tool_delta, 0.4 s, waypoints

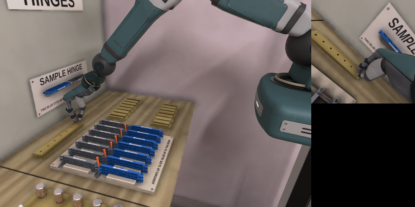R -274 373 675, 0 100 0, -97 0 23, 0, tips 15 38 124, 24 50 126, 6 52 125. Base. Camera 414, 2 41 91, 100 -4 0

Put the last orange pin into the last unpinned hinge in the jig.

R500497465500500500501t500502499i500499500m500499500 B500500500
